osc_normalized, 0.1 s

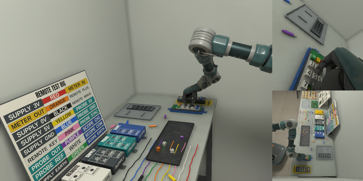R -18 -645 42, 1 -13 -99, 24 -96 13, 3, tips 15 34 124, 16 60 125, 7 45 63, -10 43 56, -22 42 51. Base. Camera 1067 -65 561, -70 -64 -32, -65 76 -10

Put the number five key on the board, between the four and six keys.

[0.000, 0.000, 0.000, 0.000, 0.000, 0.000, 0.89, 0.000, -0.007, 0.000, 0.000, 0.000, 0.000, 0.000, 0.000, 0.000, 0.000, 0.000, 0.000, 0.000, 0.000, 0.000, 0.000, 0.000, 0.000]
